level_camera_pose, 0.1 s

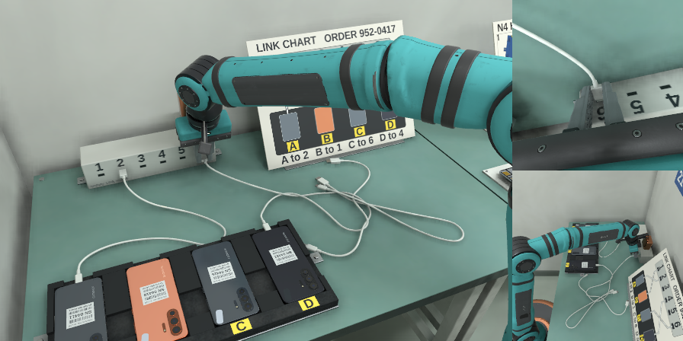R -121 568 778, -10 96 28, -94 0 -34, 15. Camera 1433, 0 62 79, 100 0 0
R470642445490596528406500466015

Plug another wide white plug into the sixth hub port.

R469642445489595528406500465000
